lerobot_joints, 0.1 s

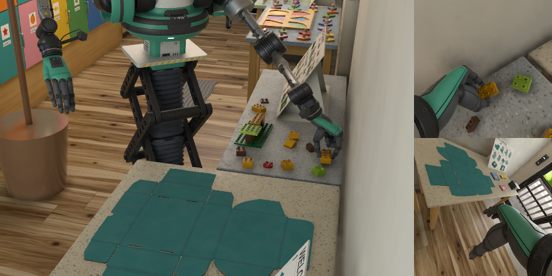R joints 15 141 -53 130 18 5 100, 330 -461 211, 0 0 -100, 100 0 0, 96, tips 15 -12 123, 21 106 124, 4 106 125, -13 107 122, -28 104 102. L joints 53 19 -43 52 6 -75 78, 652 285 25, 1 -1 -100, -60 -80 0, 15, tips 15 -24 124, 15 -64 125, 7 -43 72, -10 -40 64, -21 -39 58. Torso joints 281. Base. Camera 1891 -763 843, -81 40 -44, 44 90 2
{"right_j1.pos": 15.1, "right_j2.pos": 141.2, "right_j3.pos": -53.1, "right_j4.pos": 129.5, "right_j5.pos": 17.8, "right_j6.pos": 4.8, "right_j7.pos": 100.1, "right_grip.pos": 100, "right_thumb_x.pos": 14.9, "right_thumb_y.pos": -12.0, "right_thumb_z.pos": 123.1, "right_index_x.pos": 21.1, "right_index_y.pos": 105.6, "right_index_z.pos": 124.2, "right_middle_x.pos": 3.9, "right_middle_y.pos": 106.3, "right_middle_z.pos": 125.3, "right_ring_x.pos": -12.6, "right_ring_y.pos": 106.7, "right_ring_z.pos": 121.6, "right_little_x.pos": -28.2, "right_little_y.pos": 104.4, "right_little_z.pos": 102.2, "left_j1.pos": 52.8, "left_j2.pos": 18.8, "left_j3.pos": -43.1, "left_j4.pos": 52.3, "left_j5.pos": 6.0, "left_j6.pos": -74.7, "left_j7.pos": 78.4, "left_grip.pos": 16, "left_thumb_x.pos": 15.1, "left_thumb_y.pos": -23.7, "left_thumb_z.pos": 124.2, "left_index_x.pos": 15.5, "left_index_y.pos": -64.4, "left_index_z.pos": 125.3, "left_middle_x.pos": 6.6, "left_middle_y.pos": -43.3, "left_middle_z.pos": 72.1, "left_ring_x.pos": -9.8, "left_ring_y.pos": -40.1, "left_ring_z.pos": 64.4, "left_little_x.pos": -21.1, "left_little_y.pos": -39.2, "left_little_z.pos": 58.0, "t1.pos": 281.2, "forward.pos": 0.0, "left.pos": 0.0, "turn_left.pos": 0.0}

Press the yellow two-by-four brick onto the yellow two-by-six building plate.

{"right_j1.pos": 15.3, "right_j2.pos": 141.3, "right_j3.pos": -53.2, "right_j4.pos": 129.7, "right_j5.pos": 17.8, "right_j6.pos": 4.8, "right_j7.pos": 100.1, "right_grip.pos": 100, "right_thumb_x.pos": 14.9, "right_thumb_y.pos": -12.0, "right_thumb_z.pos": 123.1, "right_index_x.pos": 21.1, "right_index_y.pos": 105.6, "right_index_z.pos": 124.2, "right_middle_x.pos": 3.9, "right_middle_y.pos": 106.3, "right_middle_z.pos": 125.3, "right_ring_x.pos": -12.6, "right_ring_y.pos": 106.7, "right_ring_z.pos": 121.6, "right_little_x.pos": -28.2, "right_little_y.pos": 104.3, "right_little_z.pos": 102.2, "left_j1.pos": 50.4, "left_j2.pos": 23.9, "left_j3.pos": -43.4, "left_j4.pos": 64.9, "left_j5.pos": 8.4, "left_j6.pos": -81.8, "left_j7.pos": 78.9, "left_grip.pos": 0, "left_thumb_x.pos": 18.1, "left_thumb_y.pos": -55.7, "left_thumb_z.pos": 113.2, "left_index_x.pos": 20.5, "left_index_y.pos": -34.4, "left_index_z.pos": 112.3, "left_middle_x.pos": 6.6, "left_middle_y.pos": -43.3, "left_middle_z.pos": 69.1, "left_ring_x.pos": -9.8, "left_ring_y.pos": -40.1, "left_ring_z.pos": 61.4, "left_little_x.pos": -20.5, "left_little_y.pos": -39.2, "left_little_z.pos": 56.1, "t1.pos": 281.2, "forward.pos": 0.0, "left.pos": 0.1, "turn_left.pos": 0.0}
